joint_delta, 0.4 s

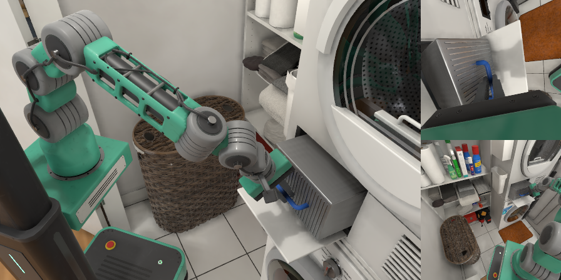R joints 101 16 29 76 -33 34 -121, 100 -606 984, 38 -39 -84, -59 59 -54, 12. Torso joints 531. Camera -444 -620 1618, 70 27 -66, 34 -94 -2

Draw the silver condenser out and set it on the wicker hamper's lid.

R470502476480611666470488
